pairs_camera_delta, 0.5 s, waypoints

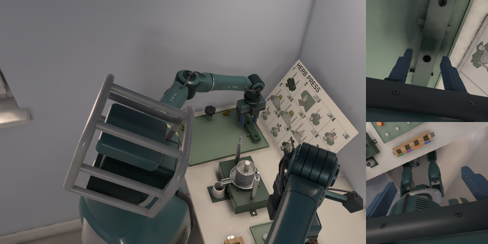R 194 210 680, 1 69 73, 6 72 -69, 110. L 281 -3 1525, 2 69 72, 96 -22 19, 48. Base. Camera 1151, -1 -69 -73

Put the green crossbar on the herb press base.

R: position x=+0 y=+0 z=+0 | L: position x=+0 y=+7 z=+6 rotation rx=+0.1 ry=+0.1 rz=-0.1 grip=-30 | base forward=+0 left=+0 turn_left=+0.0
